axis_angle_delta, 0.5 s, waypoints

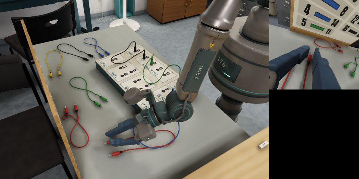R 739 138 808, 84 -20 -50, -14 -98 17, 16. Base. Camera 822 519 1402, -28 -66 -70, -93 37 3

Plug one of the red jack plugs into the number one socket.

position: 0.1 -0.5 -3.2; rotation: 0.79 0.46 -0.40 0.1
base: 0.0 0.0 0.0
